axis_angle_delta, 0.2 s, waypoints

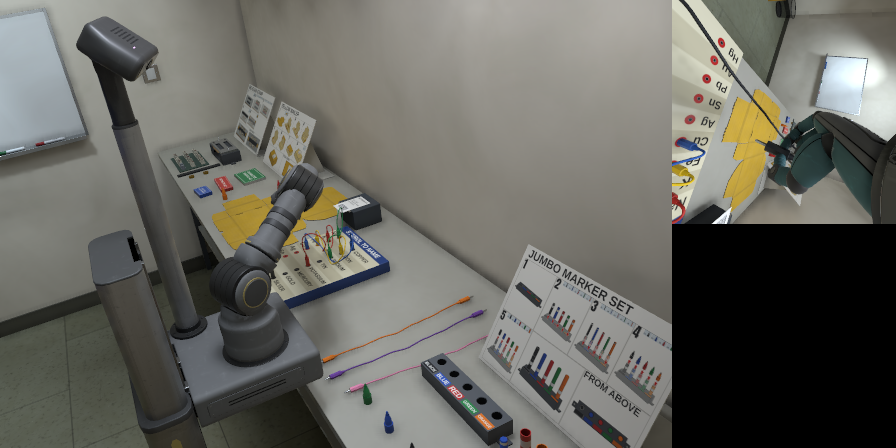R 356 562 210, 53 51 -68, -69 72 0, 2, tips 15 28 90, 16 47 92, 6 38 53. Base. Camera -108 -1091 981, 31 84 -45, 90 -41 -14

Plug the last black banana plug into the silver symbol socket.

position: 0.0 0.7 -6.9; rotation: 0.64 -0.64 -0.42 4.1; gripper: 0.0; thumb: 0.2 1.5 -0.8; index: 0.3 -1.5 -1.0; middle: 0.0 0.0 0.1
base: 0.0 0.0 0.0
